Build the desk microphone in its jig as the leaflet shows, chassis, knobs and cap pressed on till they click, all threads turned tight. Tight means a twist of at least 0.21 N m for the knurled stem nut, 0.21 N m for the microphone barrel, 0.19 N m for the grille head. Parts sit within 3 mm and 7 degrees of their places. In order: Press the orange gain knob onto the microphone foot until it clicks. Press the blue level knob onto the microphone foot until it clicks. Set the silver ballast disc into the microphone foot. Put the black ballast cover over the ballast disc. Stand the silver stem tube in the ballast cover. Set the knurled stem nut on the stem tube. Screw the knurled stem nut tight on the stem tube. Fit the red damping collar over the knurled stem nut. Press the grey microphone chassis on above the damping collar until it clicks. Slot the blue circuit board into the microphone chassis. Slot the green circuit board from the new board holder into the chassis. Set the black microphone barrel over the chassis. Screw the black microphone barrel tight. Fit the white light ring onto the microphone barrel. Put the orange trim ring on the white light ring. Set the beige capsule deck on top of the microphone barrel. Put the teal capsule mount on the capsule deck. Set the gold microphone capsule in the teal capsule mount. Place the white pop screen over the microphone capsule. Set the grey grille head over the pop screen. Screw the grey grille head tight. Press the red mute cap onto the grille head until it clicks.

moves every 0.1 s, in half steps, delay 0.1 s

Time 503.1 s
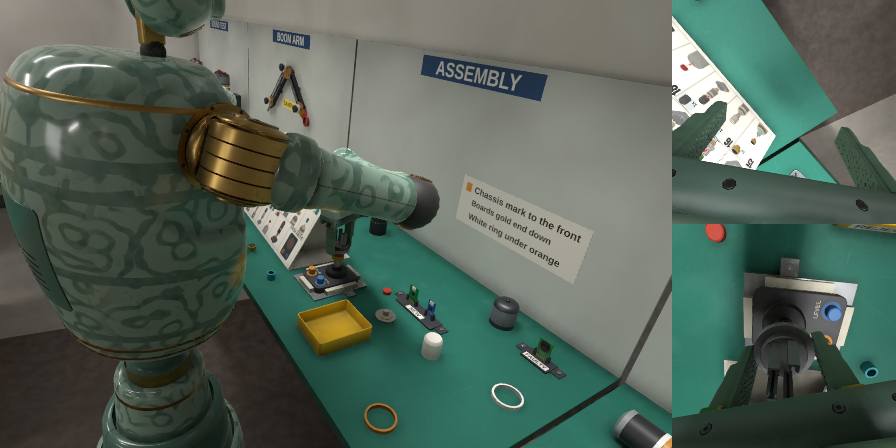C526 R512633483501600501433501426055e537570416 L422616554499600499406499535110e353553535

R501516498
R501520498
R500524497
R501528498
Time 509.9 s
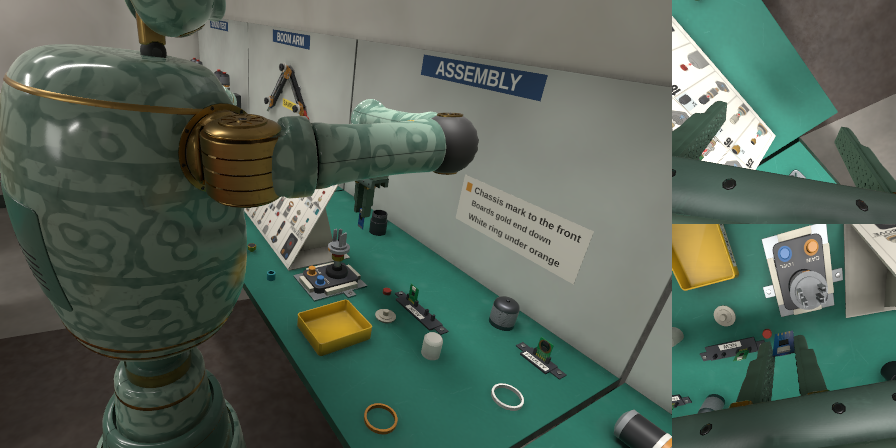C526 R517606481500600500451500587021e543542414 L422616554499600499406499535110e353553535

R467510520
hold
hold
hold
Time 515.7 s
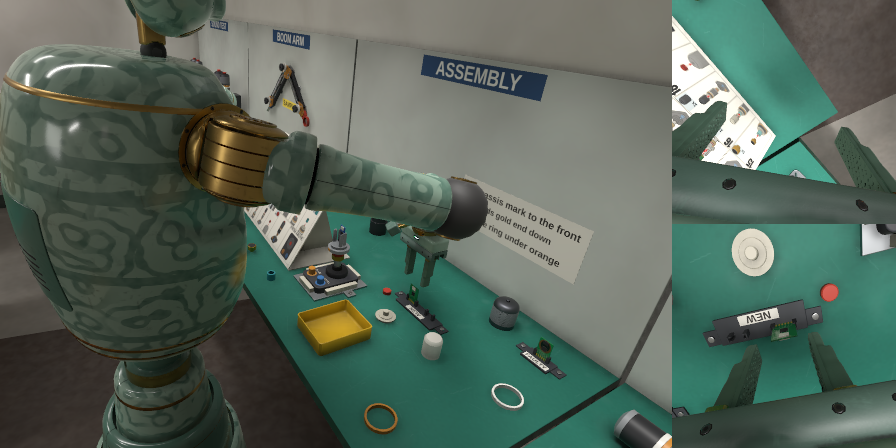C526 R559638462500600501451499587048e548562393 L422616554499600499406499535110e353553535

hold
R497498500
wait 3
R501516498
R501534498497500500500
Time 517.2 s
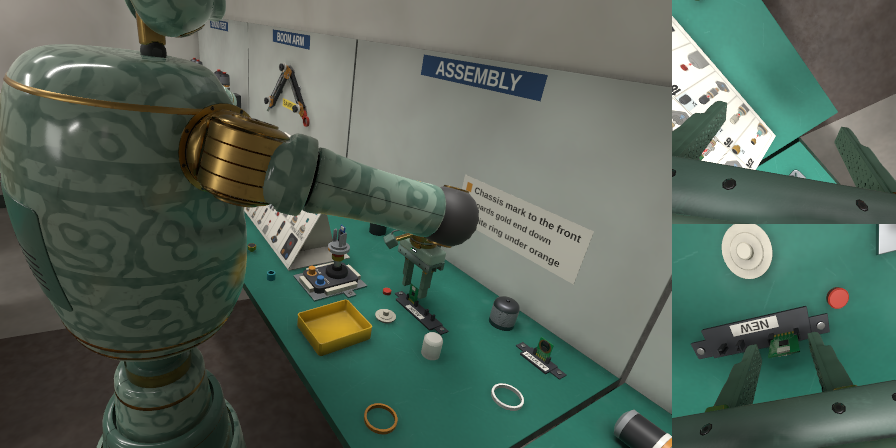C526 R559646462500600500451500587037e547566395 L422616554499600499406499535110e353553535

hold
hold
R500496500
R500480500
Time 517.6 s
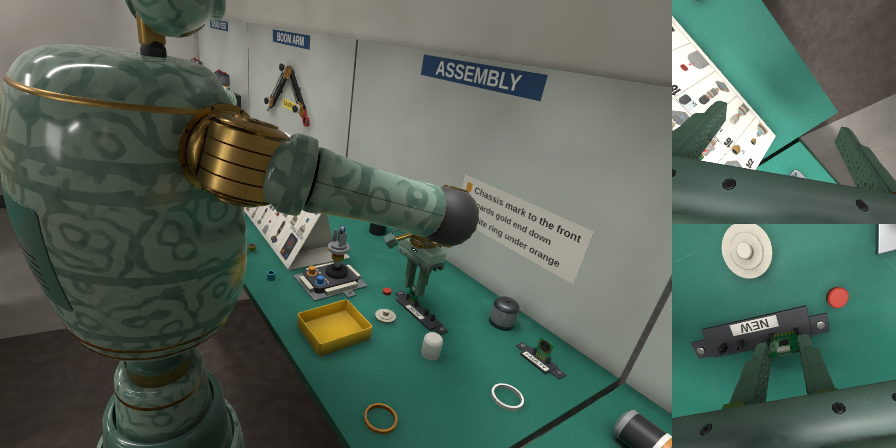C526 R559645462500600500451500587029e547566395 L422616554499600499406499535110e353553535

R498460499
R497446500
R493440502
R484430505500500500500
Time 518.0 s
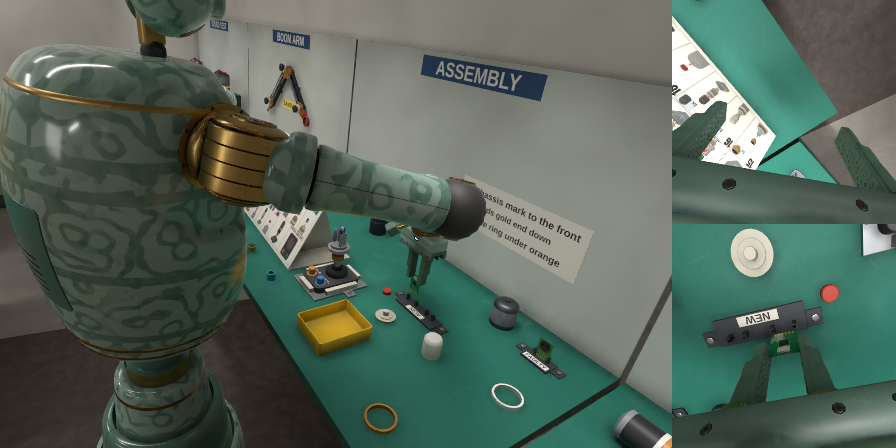C526 R557633462500600500451500587029e549561393 L422616554499600499406499535110e353553535

R475418509
R469406514
R463398515
R457400517
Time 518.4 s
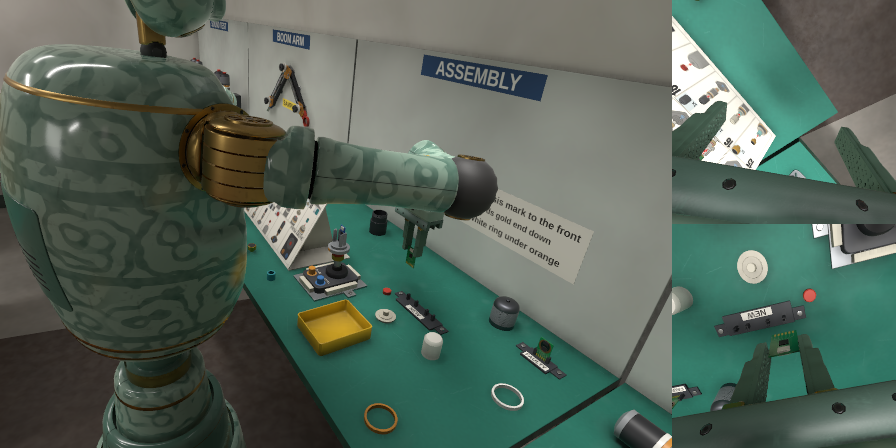C526 R551615465500600501451500587029e550550393 L422616554499600499406499535110e353553535

R447408523
R428434531
R412464536
R402488538
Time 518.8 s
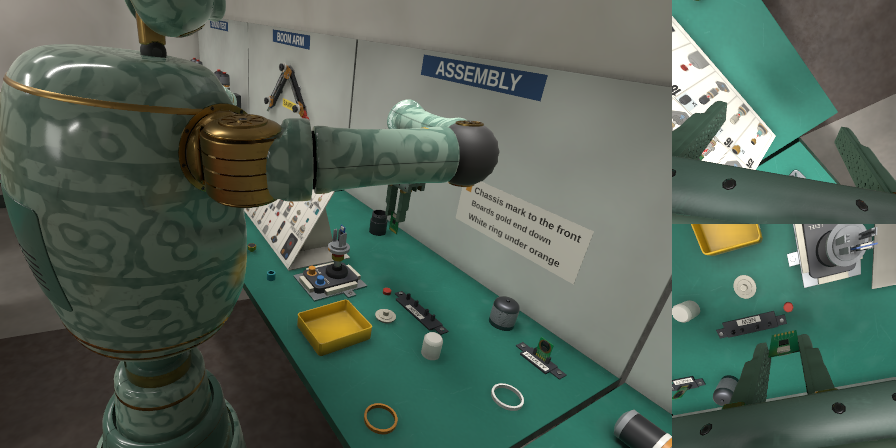C526 R534600473500600500451500587029e548541400 L422616554499600499406499535110e353553535

R400500542
R407512539
R419520533
R436520524
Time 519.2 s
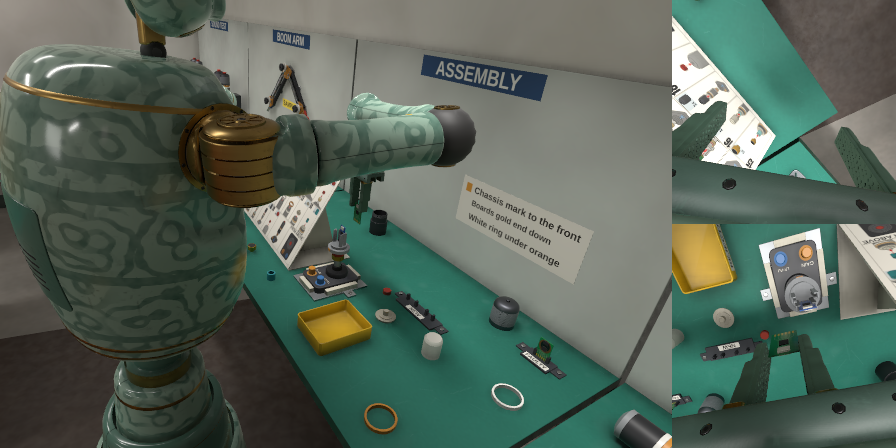C526 R516603481500600500451500587029e543540414 L422616554499600499406499535110e353553535

R457514517
R478508509
R494502501
hold
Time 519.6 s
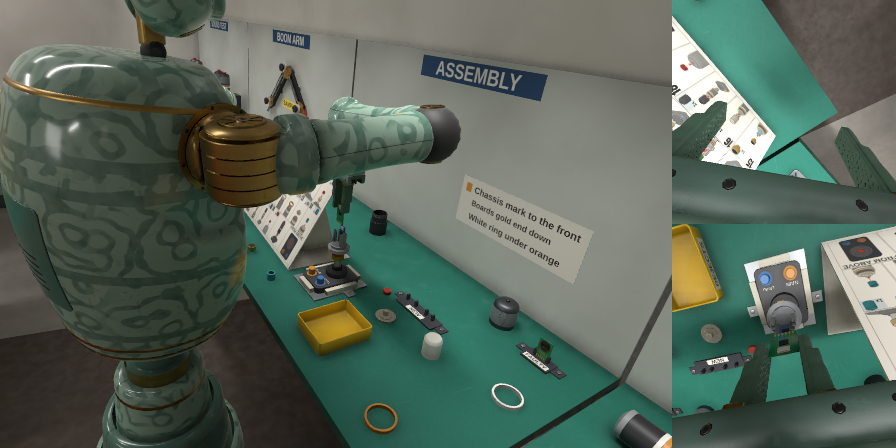C526 R511605483500600500451500587029e541541418 L422616554499600499406499535110e353553535

hold
hold
R498502499500502500500
R500506497500504500500
R500510497
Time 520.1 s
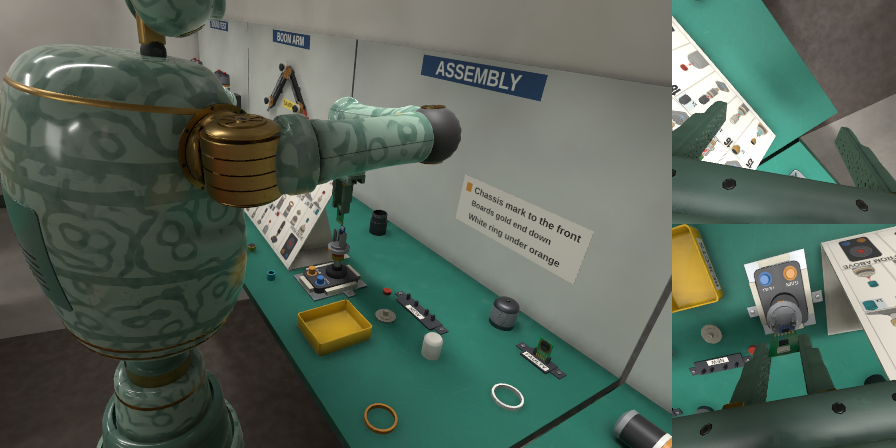C526 R511606483500600500452500588029e541541418 L422616554499600499406499535110e353553535

R498510499
R498510499
R500510500
R500510500
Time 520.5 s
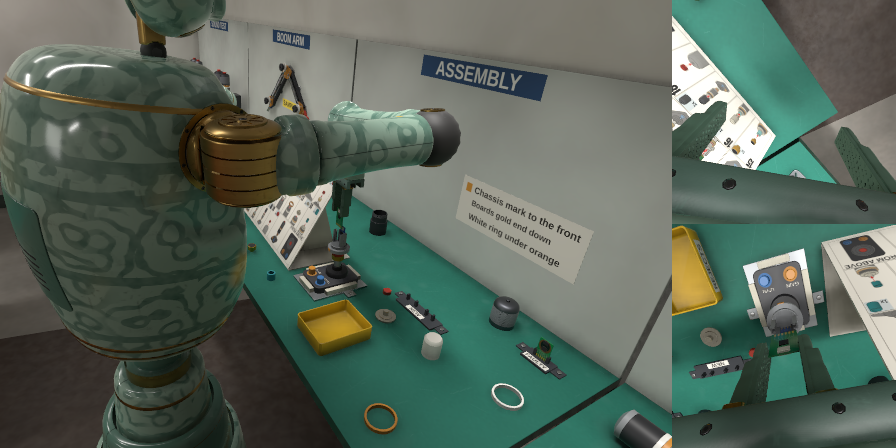C526 R510608483500600500452500588029e541543418 L422616554499600499406499535110e353553535

R500510500
R498510499
R498510499
R501508498
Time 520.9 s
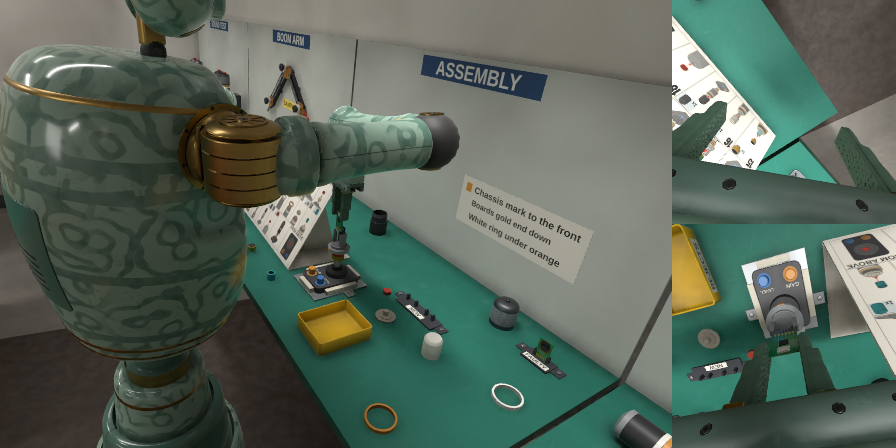C526 R510610483500600500452500588029e541544418 L422616554499600499406499535110e353553535

R501508498
R500510500
R500510500
R498510499
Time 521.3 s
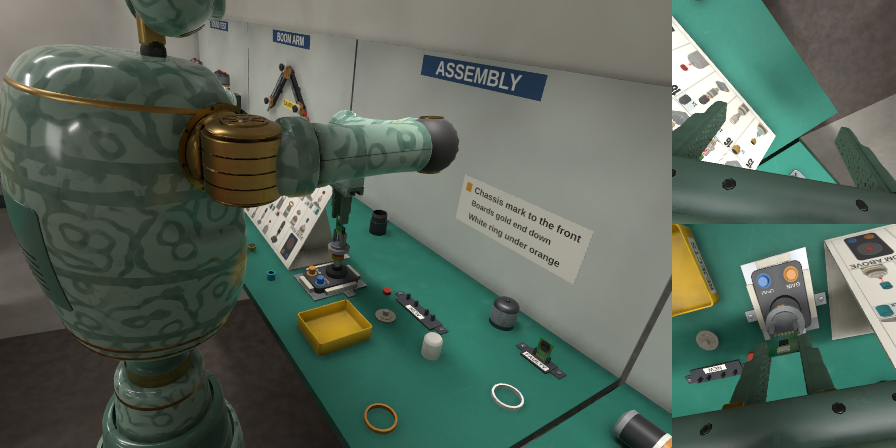C526 R511613483500600500452500588029e541546418 L422616554499600499406499535110e353553535

R498510499
R500510500
R500508500
R498508499
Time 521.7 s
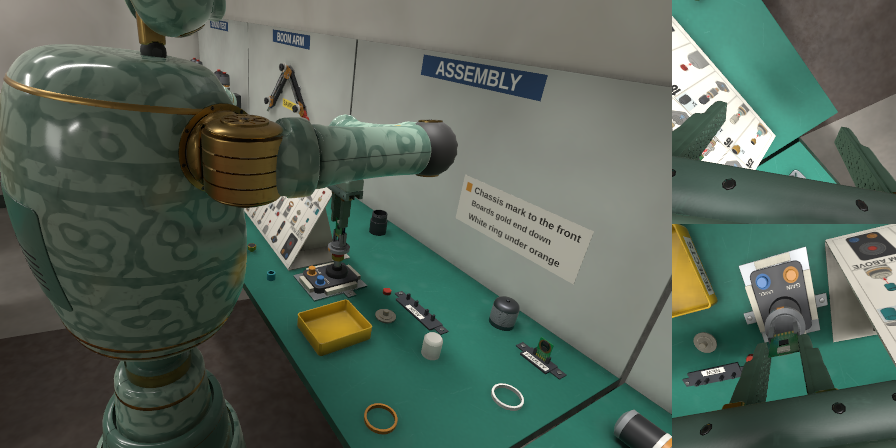C526 R511615483500600500452500588029e541547418 L422616554499600499406499535110e353553535

R498510499
R500510500
R501510498
R500510497
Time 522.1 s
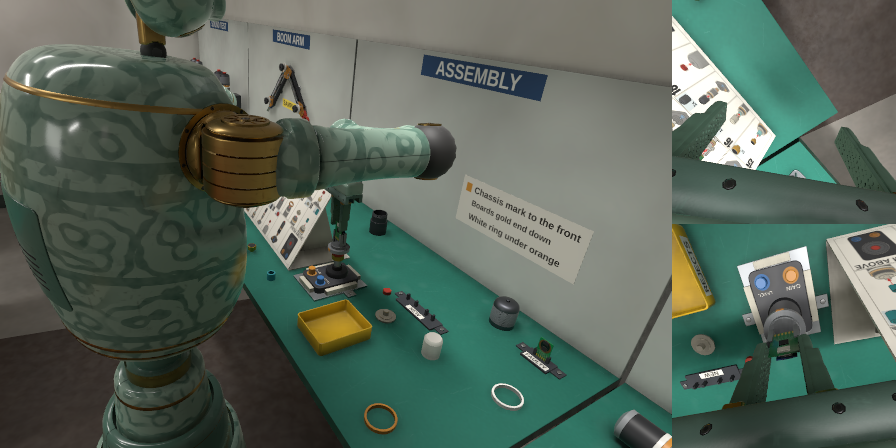C526 R511617483500600500452500588029e541549419 L422616554499600499406499535110e353553535

R498510499
R500510500
R500508500
R498504499
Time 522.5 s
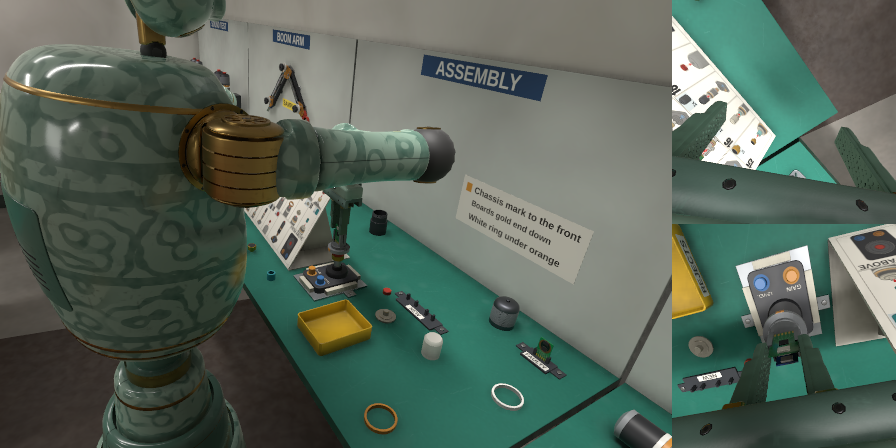C526 R511620483500600500452500588029e541550419 L422616554499600499406499535110e353553535

hold
hold
R500500500
hold
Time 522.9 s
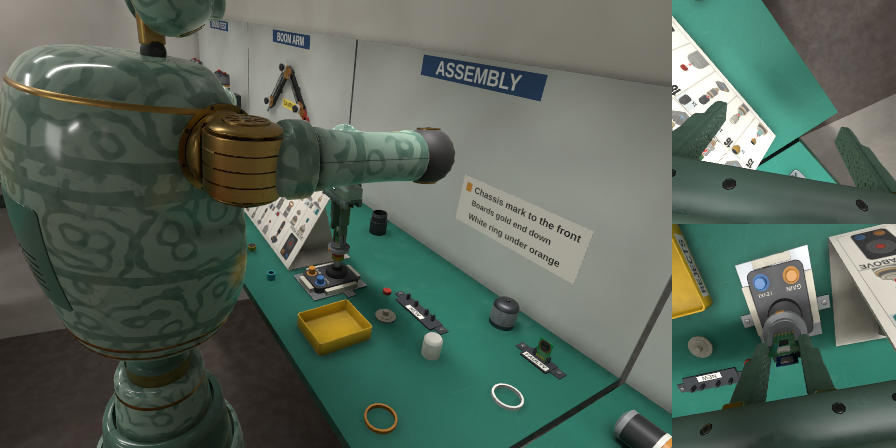C526 R511620483500600500452500588029e541550419 L422616554499600499406499535110e353553535

hold
hold
R500500500500500500519
hold
hold
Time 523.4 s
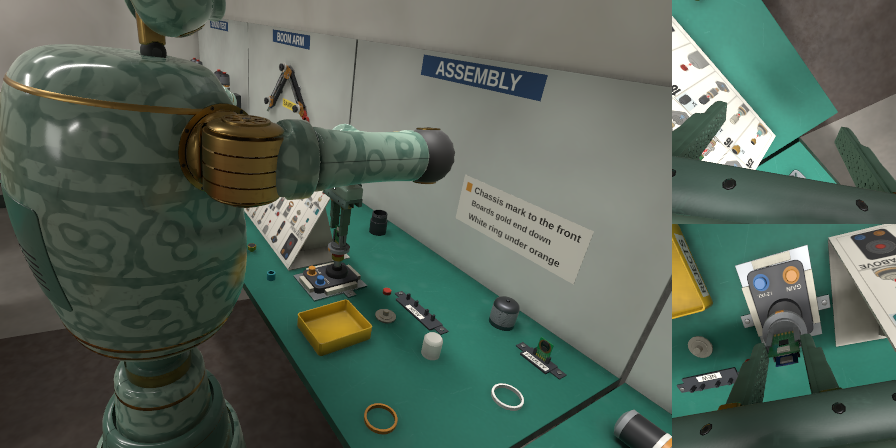C526 R511620483500600500452500588048e541550419 L422616554499600499406499535110e353553535

hold
R498490499
R500472497
R505454496
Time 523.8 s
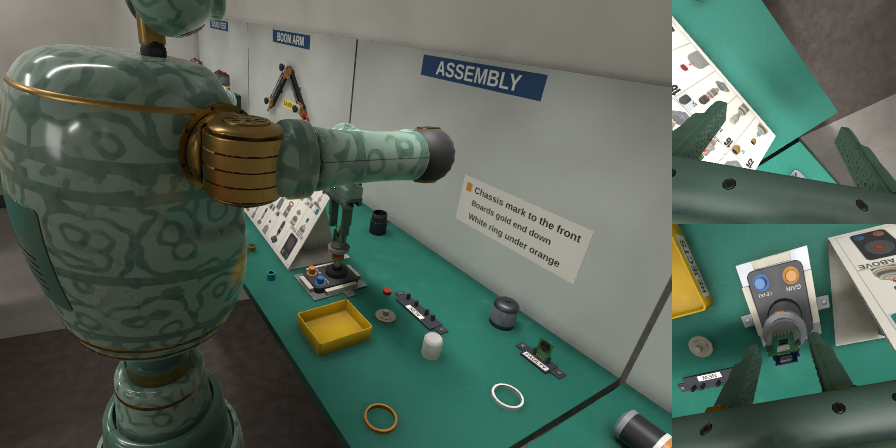C526 R511617483500600500452500588048e541548418 L422616554499600499406499535110e353553535

R517446491500502500500
R540458480500504500526
R568492467500508500500
R589522457500510500500
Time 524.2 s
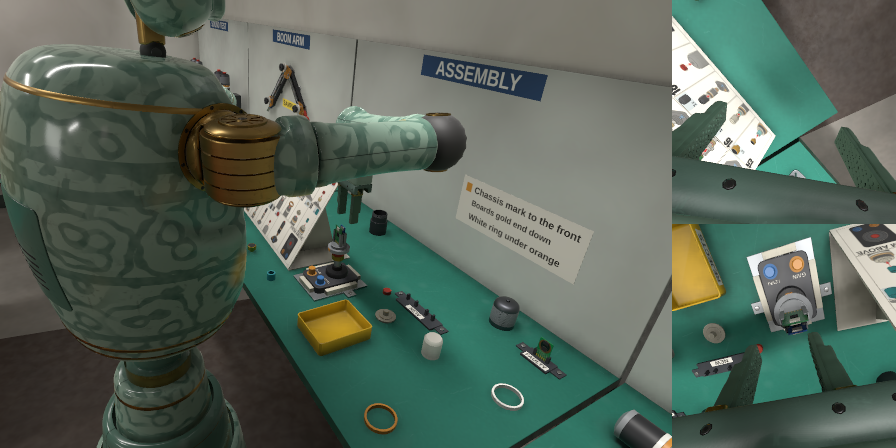C526 R519610479500600500455500590075e545543411 L422616554499600499406500535110e353553535

R597534453500512500500
R599532453500512500500
R599528453500512500500
R599524453500512500500
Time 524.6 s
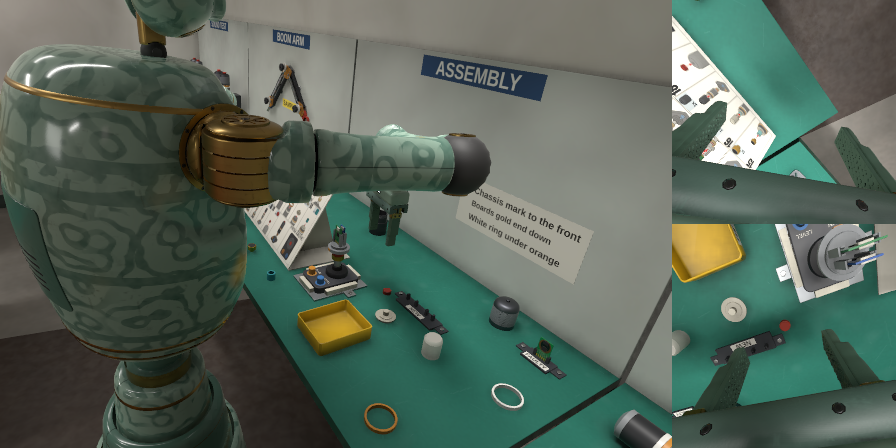C526 R544617467499600501465499594074e549548397 L422616554499600499406499535110e353553535

R598524454500510500500
R599524453501512498500
R599524453500512497500
R598524454498512499500
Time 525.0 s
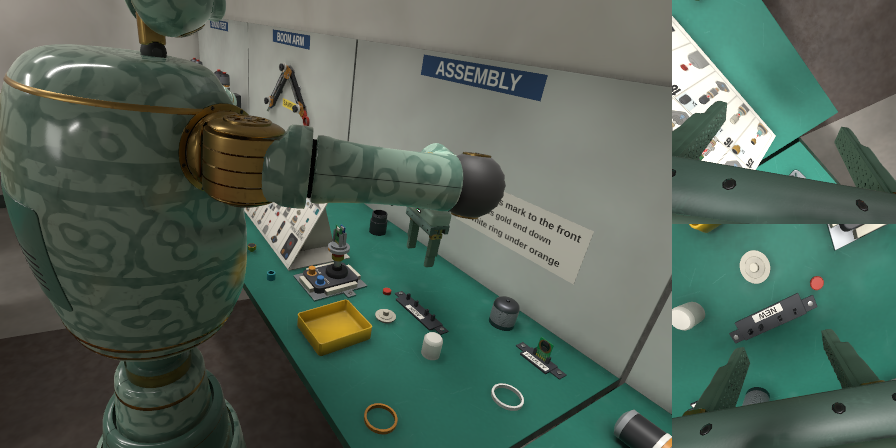C526 R563622457500600501472499596074e551552387 L422616554499600499406499535110e353553535

R598524454500512500500
R598522454501510498500
R590522458501510498500
R576518463498510499500
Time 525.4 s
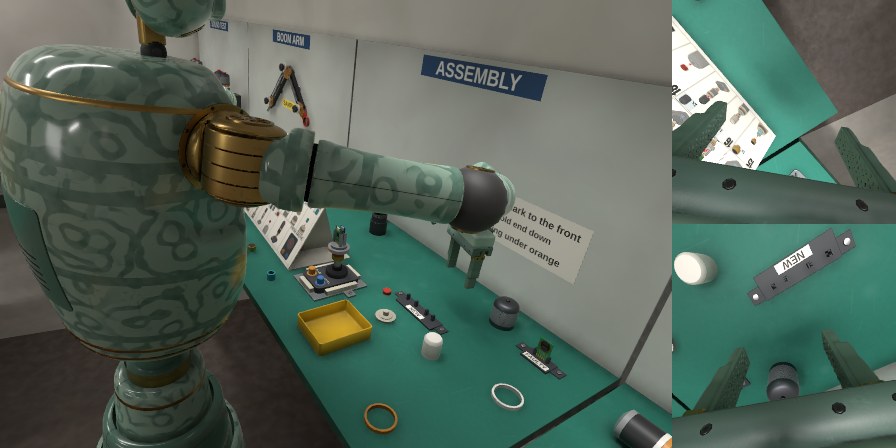C526 R584627447499600501480499598074e551556385 L422616554499600499406499535110e353553535

R556512473498506499500
R534508486501504498500
R515504494
hold
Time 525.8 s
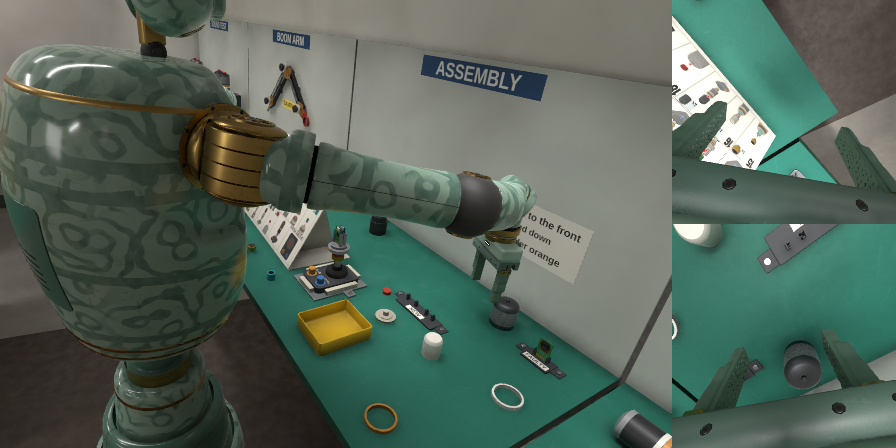C526 R593630443500600501484499599074e550557386 L422616554499600499406499535110e353553535

hold
R499498502
hold
B500501503
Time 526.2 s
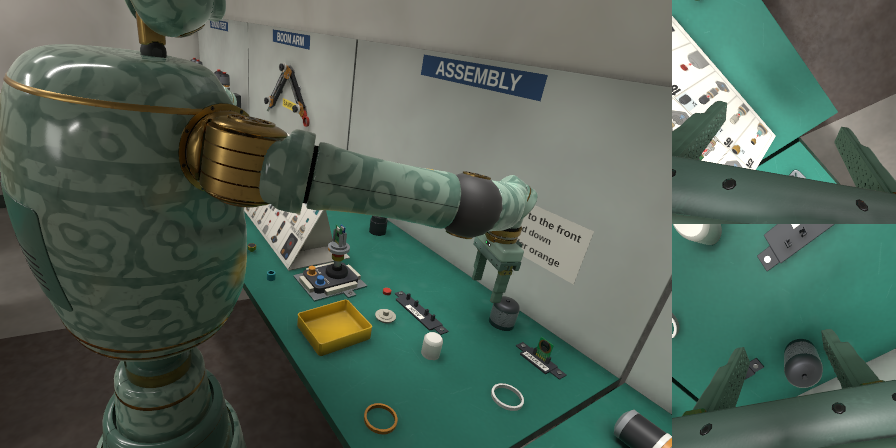C526 R593629443500600501484499599074e550557386 L422616554499600499406499535110e353553535

B502507515
B503515532
R496498505498500499500 B504522547
B505526557
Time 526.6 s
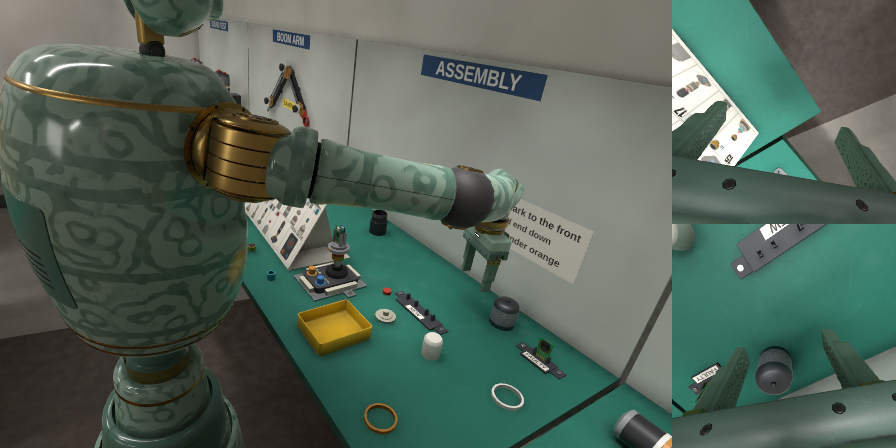C526 R584630468500600501473499596074e549557402 L402616559499600499403499525110e339553533

B506527559
B505524553
B504519541
B502511525
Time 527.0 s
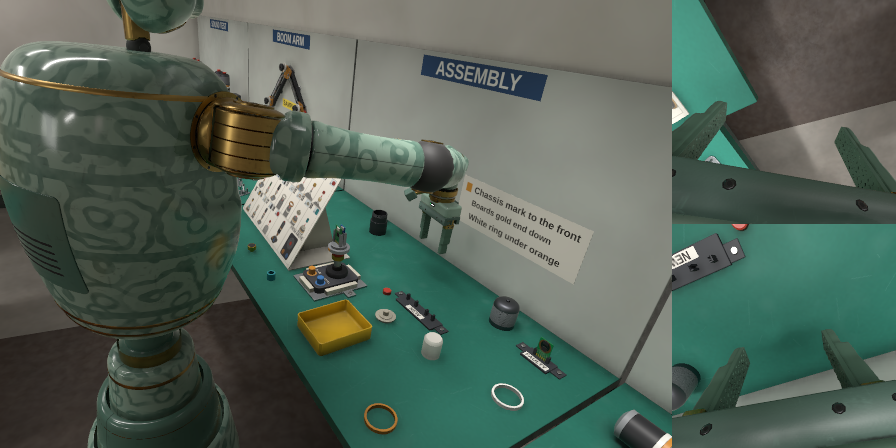C526 R570629497500600500460500592074e543557432 L377616563500600499401500511110e315553527

B502504510
B505501509
B510503517
B515505528
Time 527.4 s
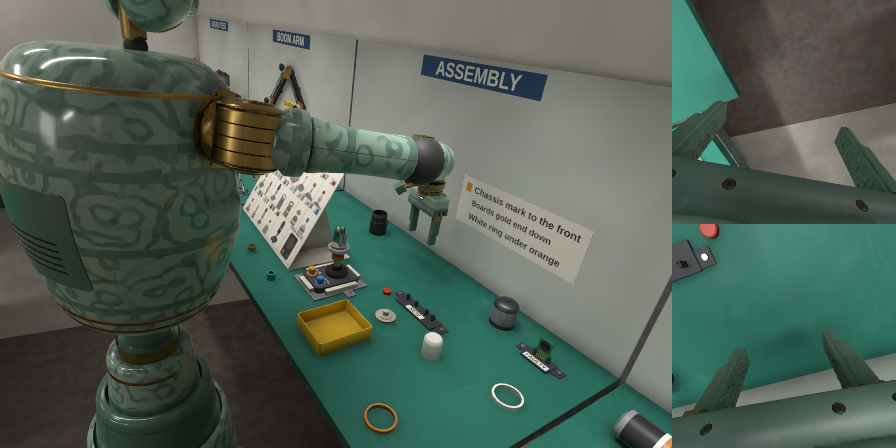C526 R566630509500600501455499589074e542557440 L370615564499600499400499506110e311553526

B519506536
R497498502 B522507541
B523508543
B523508543
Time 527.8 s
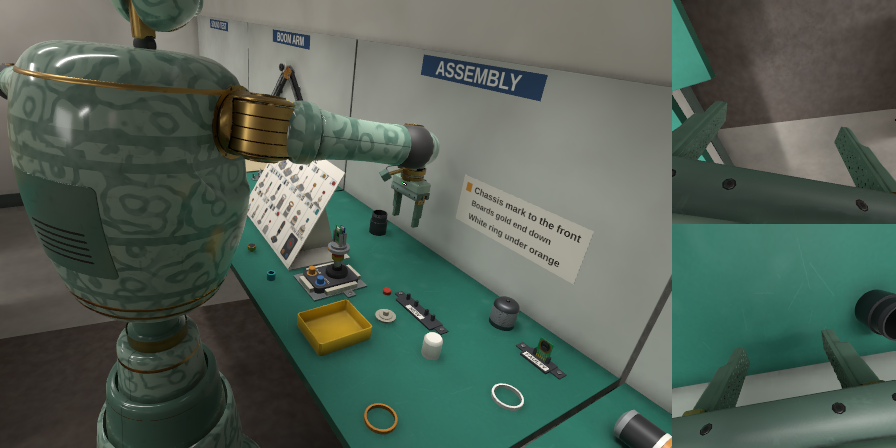C526 R558630534500600501446499584074e541557465 L357616568499600499400499495110e301553523

B521507540
B518506534
B514505526
B509503516
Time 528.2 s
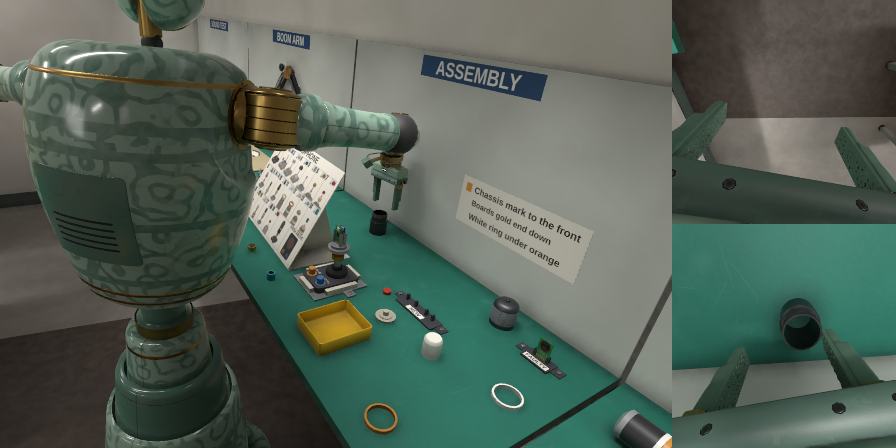C526 R546630559500600500437500577074e538557487 L343616570500600499401499484110e293553519

R501498497
hold
hold
hold
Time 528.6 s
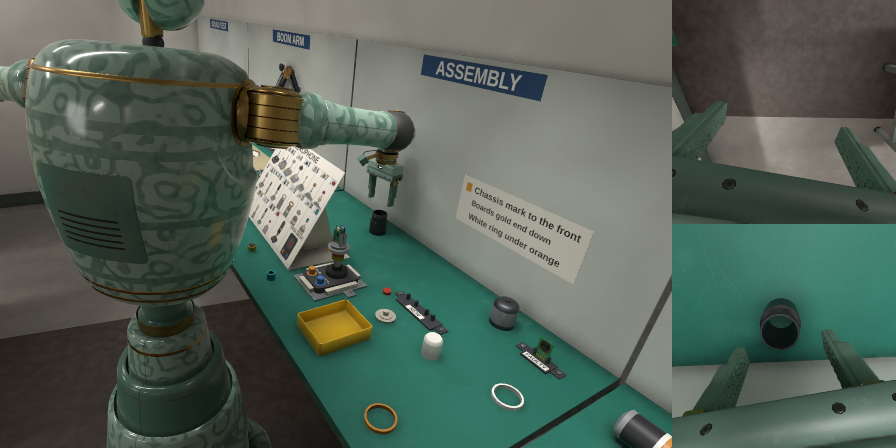C526 R546629560500600501436499577074e538557490 L343616570500600499401499484110e293553519

hold
R503514497
R506526493
R504520494
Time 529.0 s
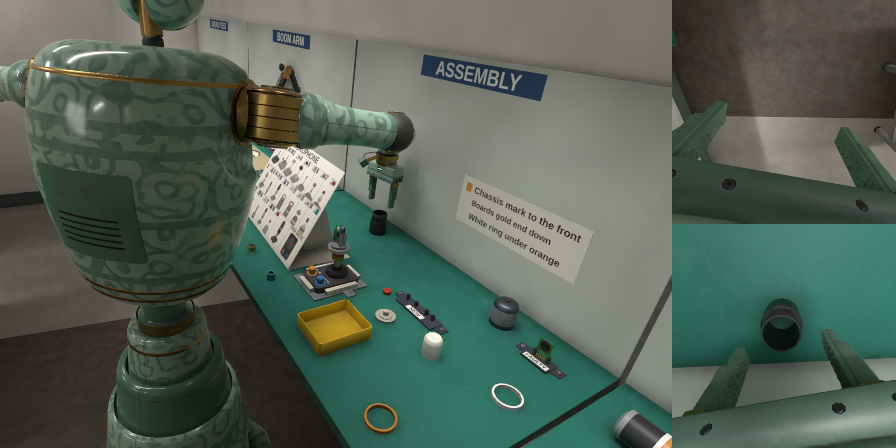C526 R547633559500600501436499577074e537559489 L342616570500600499401499484110e293553519

hold
hold
hold
R500522500
R500548500501502497500
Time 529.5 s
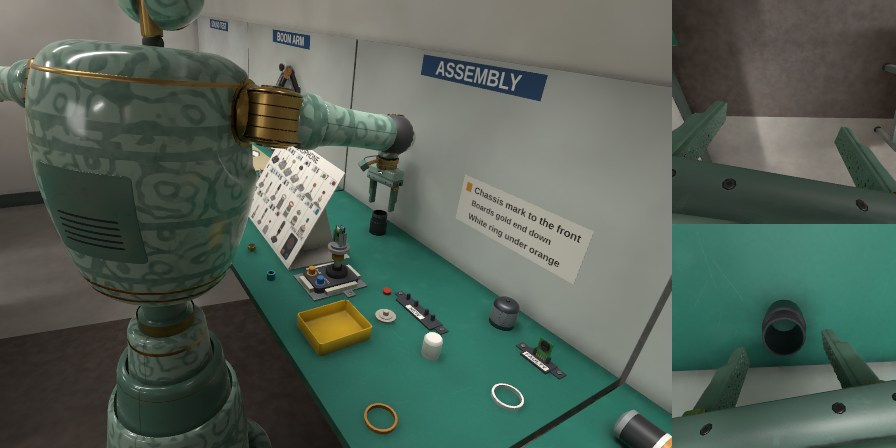C526 R547634559500600501436499577074e537560490 L342616570500600499401499484110e293553519

R497560499
R499558498500500500500
R500550500
R500538500
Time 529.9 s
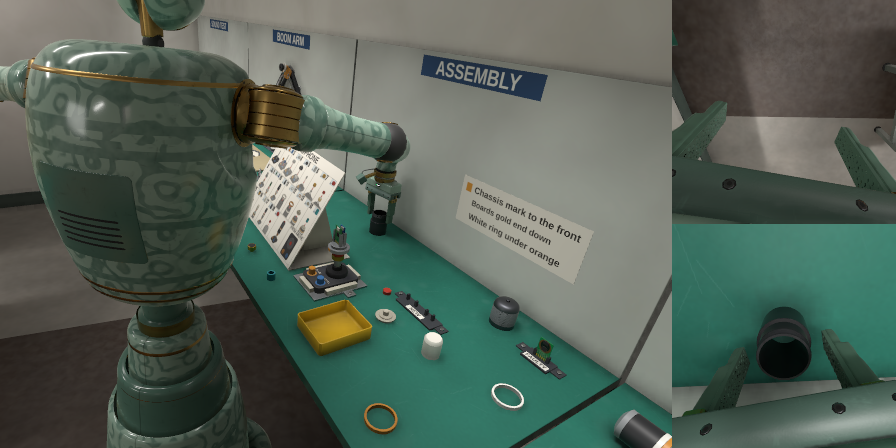C526 R546647559500600500437500577074e532567492 L342616570500600499401499484110e293553519

R499522498
hold
hold
R500498500
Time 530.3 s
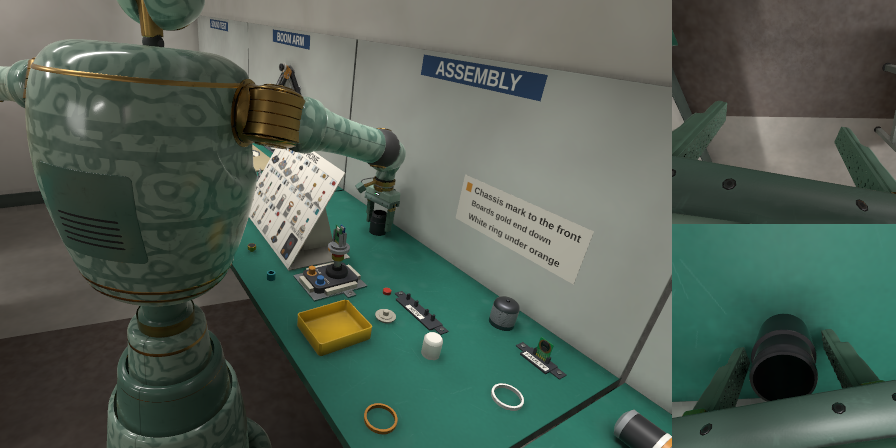C526 R546651559500600501437500577074e531569493 L342616570500600499401499484110e293553519

R500498500500500500469
hold
hold
hold
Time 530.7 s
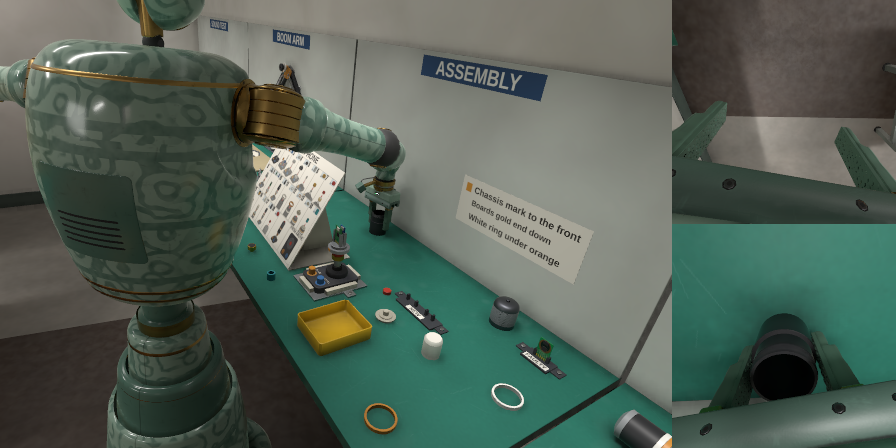C526 R546651559500600501437500577054e531569493 L342616570500600499401499484110e293553519

R500496500
R500486500
R500474500
R499470498
R501472497
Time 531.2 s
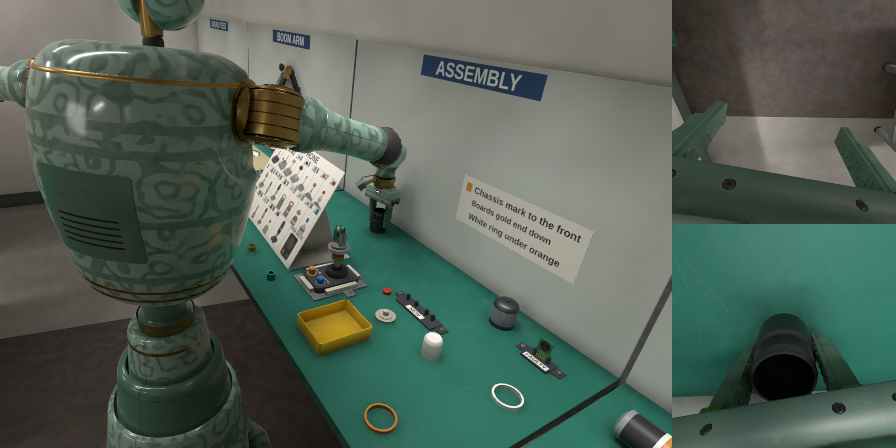C526 R546647559501600501437500577054e533566492 L342616570500600499401499484110e293553519

R499484498
hold
hold
B499500499
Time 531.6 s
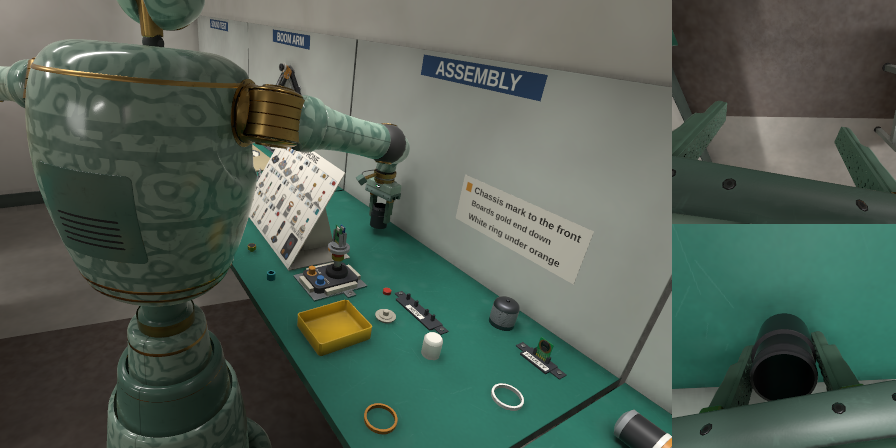C526 R546644559500600501437500577054e534565491 L342616570500600499401499484110e293553519

B495498490
B486494473
B477491456
B470489445
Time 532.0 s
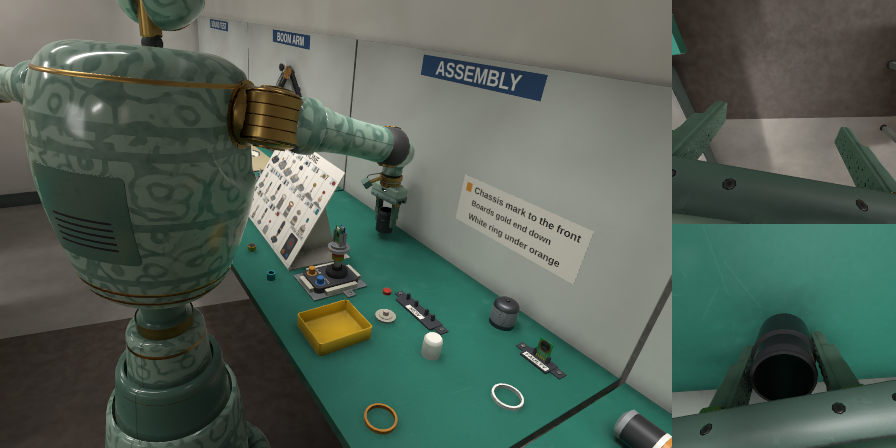C526 R555645543501600500443500582054e538565476 L352616570500600499400500491110e299553522

B467488440
B469489443
R498498501 B475491453
B484494469
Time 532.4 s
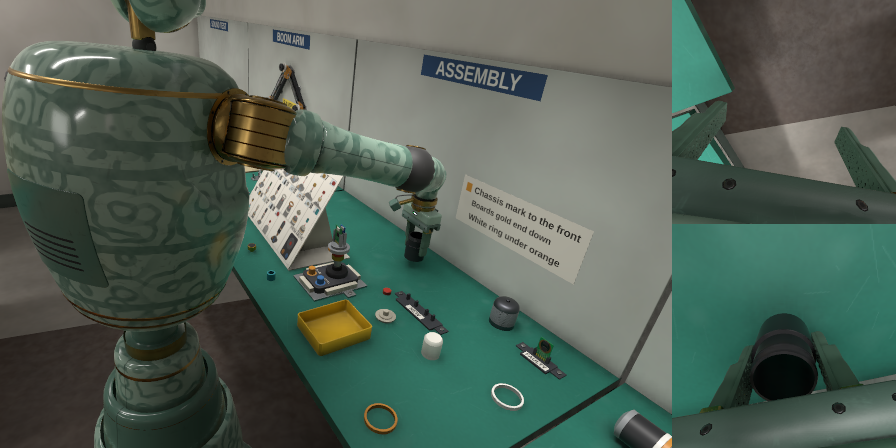C526 R571644500500600501458499591054e541566440 L376615562499600499400499509110e314553526

B493497486
hold
hold
hold
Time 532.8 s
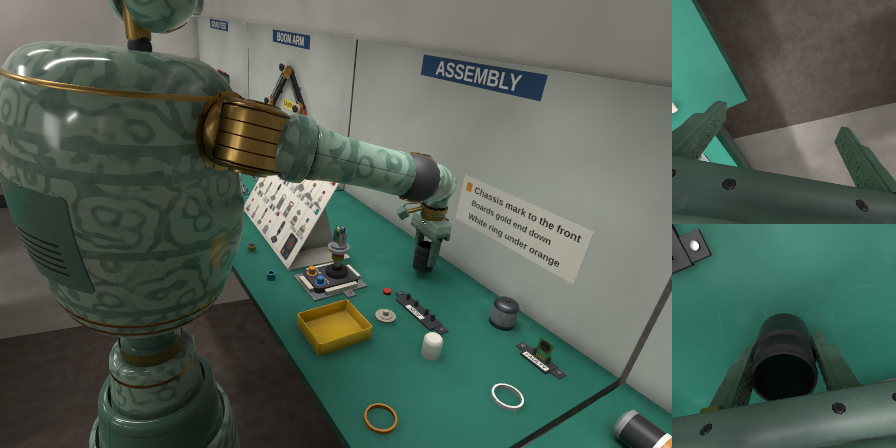C526 R571644498501600500460500591054e541566436 L377616563499600499401499510110e316553526

hold
R493482501500478500500
R484464502500452500500
R479448499500434500500
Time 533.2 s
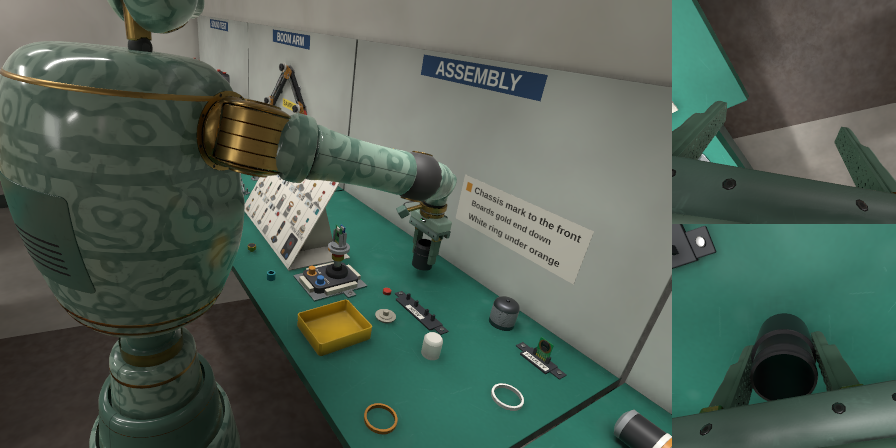C526 R570641498501600501444500583054e543564434 L378616562499600499401499510110e316553526

R478440494500424500500
R477438493500420500500
R477440493498420501500
R477440493498418501500
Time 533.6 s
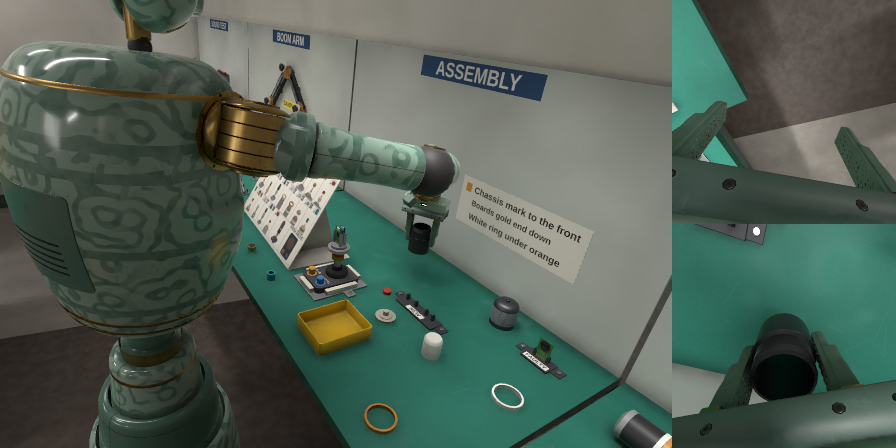C526 R564626497501600501405501530054e546559428 L377616562499600499401499510110e316553526

R477442493498418501500
R477448493500420500500e508478484
R477450493500420500500
R477454493498418501500
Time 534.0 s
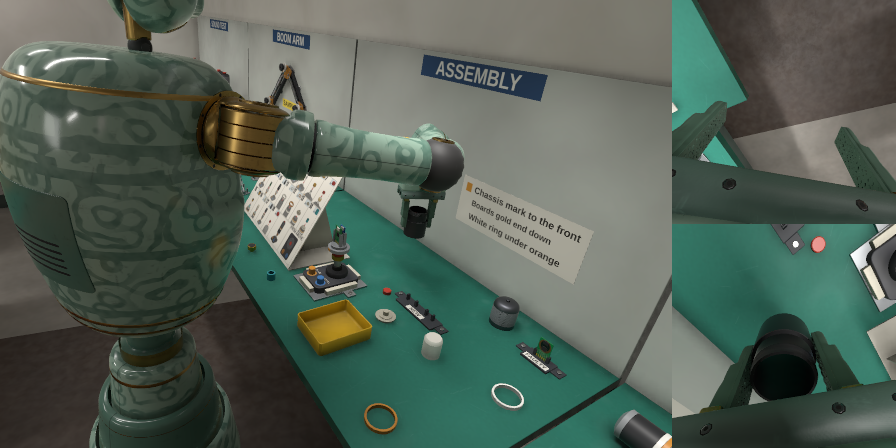C526 R559616495501600501403501476054e547554423 L377616562499600499401499510110e316553526

R477454493498418501500
R467450490500424500500
R456448489500428500500
R445462484500426500500
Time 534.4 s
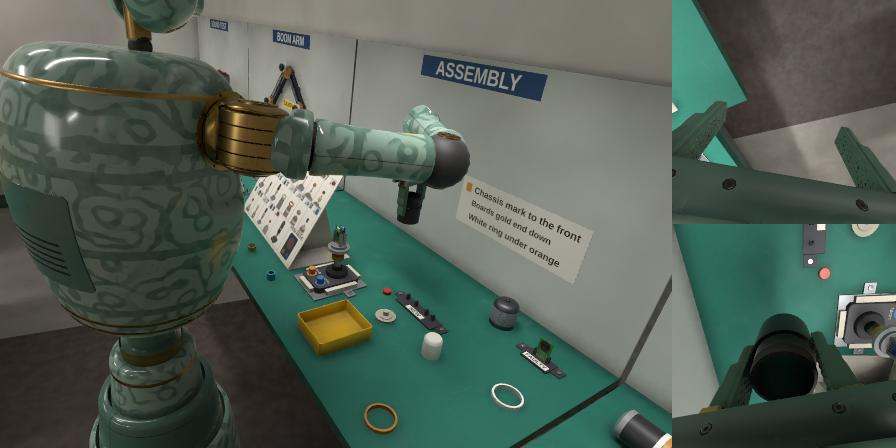C526 R551604493501600502439502421054e548552420 L377616562499600499401499510110e316553526

R438482482500422500500
R434494480498420501500
R434498480498418501500
R433500481500418500500
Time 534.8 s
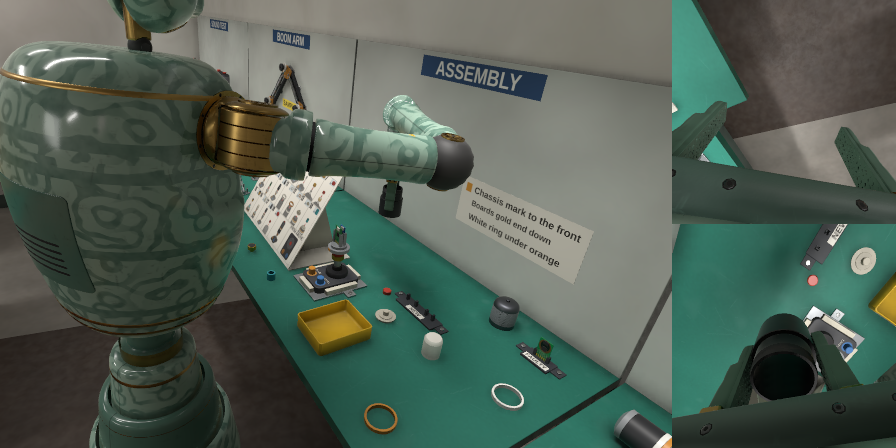C526 R536603489501600501496501400054e549553418 L378616562499600499401499510110e316553526

R433502481500418500500
R433506481498420501500
R435512482498420501500
R438516482500420500500
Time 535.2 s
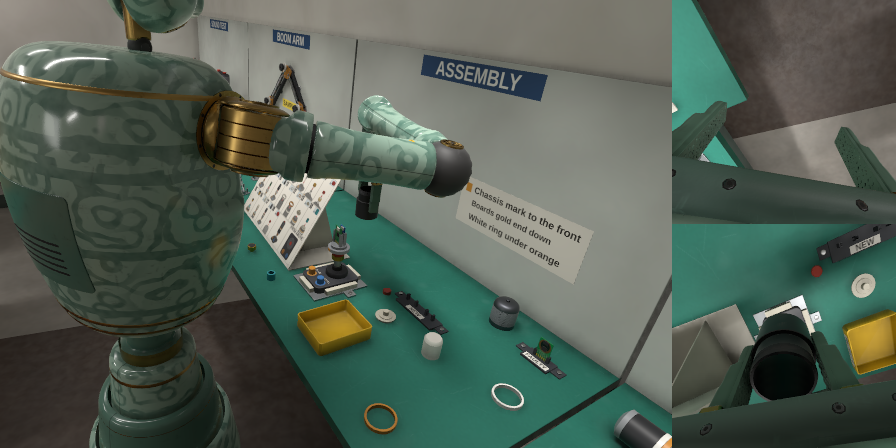C526 R523604486501600501549501413054e548556418 L377616562499600499401499510110e316553526

R439516484500422500500
R449514486500436500500
R463510488500454500500
R481506492498474501500
